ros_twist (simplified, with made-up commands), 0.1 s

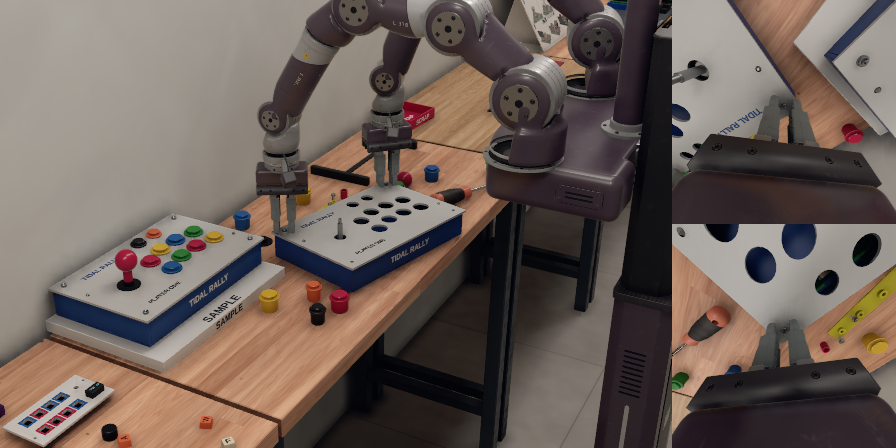R 436 -63 73, -1 0 -100, 71 70 -1, 17. L 510 223 73, -1 0 -100, 86 51 -1, 17. Base. Camera -394 1608 893, 44 -78 -44, -87 -49 -1

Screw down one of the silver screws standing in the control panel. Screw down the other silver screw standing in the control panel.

right_twist: {linear: {x: -0.001, y: 0.001, z: 0.005}, angular: {x: -0.05, y: -0.01, z: 2.09}}
right_gripper: {position: 0.017}
left_twist: {linear: {x: 0.000, y: 0.000, z: 0.000}, angular: {x: 0.00, y: 0.00, z: 2.08}}
left_gripper: {position: 0.017}
cmd_vel: {linear: {x: 0.000, y: 0.000}, angular: {z: 0.00}}
